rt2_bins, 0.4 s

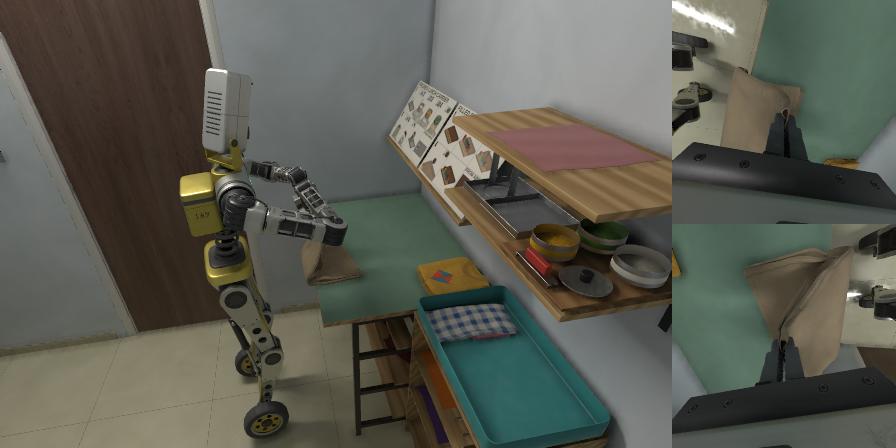R 368 -9 965, 29 -2 -96, -96 4 -29, 5. L 370 122 965, 29 -2 -96, 96 -4 29, 4. Base. Camera 24 -1304 1826, 25 81 -53, 94 -32 -5

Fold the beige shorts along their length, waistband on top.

0 153 127 105 130 166 134 255 154 127 105 131 165 133 255 128 128 128
